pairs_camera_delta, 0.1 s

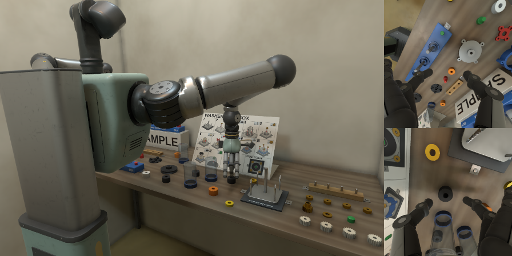R 177 185 987, 3 99 17, -21 17 -96, 60, tips 0 -40 145, 23 103 129, 0 38 147, -23 102 129. L -480 -26 1306, 3 97 22, -1 -22 97, 61, tips 0 41 145, 23 -102 129, 0 -39 146, -23 -99 133. Base. Camera 1291, -3 -97 -22

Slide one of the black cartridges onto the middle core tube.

R: position x=-4 y=+16 z=+8 grip=-9 thumb thumb_x=+0 thumb_y=+4 thumb_z=+0 index index_x=+0 index_y=+0 index_z=+0 middle middle_x=+0 middle_y=-4 middle_z=+0 ring ring_x=+0 ring_y=+0 ring_z=+0 | L: position x=+0 y=+0 z=+0 grip=+1 thumb thumb_x=+0 thumb_y=+0 thumb_z=+0 index index_x=+0 index_y=+0 index_z=+0 middle middle_x=+0 middle_y=+0 middle_z=+0 ring ring_x=+0 ring_y=-4 ring_z=-4 | base forward=+0 left=+0 turn_left=+0.0
